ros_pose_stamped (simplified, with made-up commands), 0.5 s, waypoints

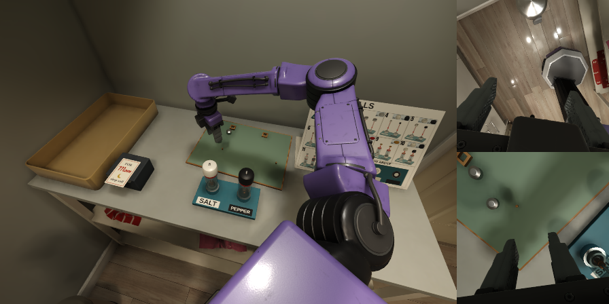R 532 -384 153, -4 -14 -99, -99 16 1, 41. L 364 434 458, 0 0 -100, 0 -100 0, 94. Base. Head -43 50. Camera 106 -54 682, 47 -44 -76, -69 -73 0
right_pose: {position: {x: 0.5324, y: -0.3836, z: 0.1535}, orientation: {x: 0.648, y: -0.759, z: 0.041, w: 0.059}}
right_gripper: {position: 0.0410}
left_pose: {position: {x: 0.3637, y: 0.4336, z: 0.4580}, orientation: {x: 1.000, y: 0.000, z: 0.000, w: 0.000}}
left_gripper: {position: 0.0940}
base: {forward: 0.0000, left: 0.0000, turn_left: 0.000}
head: {pan: -0.755, tilt: 0.864}

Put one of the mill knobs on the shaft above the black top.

right_pose: {position: {x: 0.6015, y: -0.4617, z: 0.0563}, orientation: {x: 0.729, y: -0.684, z: -0.001, w: 0.001}}
left_pose: {position: {x: 0.3637, y: 0.4340, z: 0.4577}, orientation: {x: 1.000, y: 0.000, z: 0.000, w: 0.000}}
base: {forward: -0.0001, left: 0.0000, turn_left: 0.000}
